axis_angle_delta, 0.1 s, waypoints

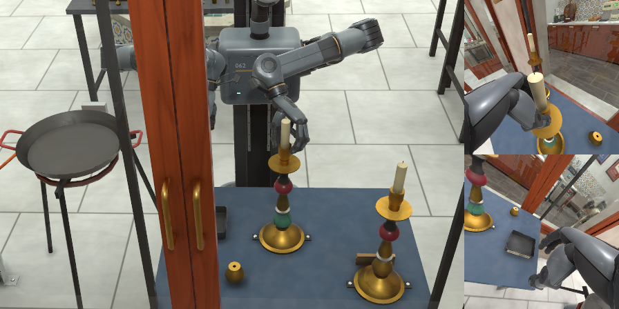R 412 -175 249, 0 0 -100, 95 -32 0, 60, tips 17 8 123, 27 85 125, 6 85 124, -13 40 67. L 631 54 358, 42 -21 -88, -44 -90 0, 35, tips 15 -21 123, 26 -72 124, 6 -73 124, -13 -42 57. Base. Camera 1890 -47 1314, -79 -3 -61, -1 100 -3

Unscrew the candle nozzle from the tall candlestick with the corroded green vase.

right position: -0.1 0.1 0.0; rotation: -0.52 -0.15 0.84 0.3; gripper: 6.0; thumb: 0.0 0.0 0.0; index: 0.0 0.0 0.0; middle: 0.0 0.0 0.0; ring: 0.0 0.0 0.0
left position: 0.0 0.0 -0.2; rotation: 0.00 0.00 -1.00 25.9; gripper: 4.2; thumb: 0.1 0.4 -0.1; index: 0.0 -0.3 0.0; middle: 0.0 -0.3 0.0; ring: 0.0 0.2 0.6
base: 0.0 0.0 0.0
